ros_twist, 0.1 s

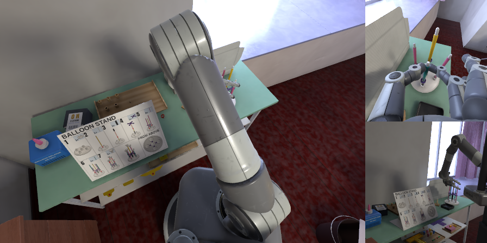R 667 51 232, 59 -61 -53, -69 -72 6, 3, tips 0 -12 175, 30 95 176, 0 14 177, -30 108 170. Camera 5 165 937, 48 6 -87, 12 -99 0

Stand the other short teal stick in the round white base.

twist: {linear: {x: 0.003, y: 0.005, z: -0.112}, angular: {x: -0.06, y: 0.05, z: -0.01}}
gripper: {position: 0.000}
thumb: {thumb_x: 0.000, thumb_y: 0.000, thumb_z: 0.000}
index: {index_x: 0.000, index_y: 0.000, index_z: 0.000}
middle: {middle_x: 0.000, middle_y: 0.000, middle_z: 0.000}
ring: {ring_x: 0.000, ring_y: 0.000, ring_z: 0.000}
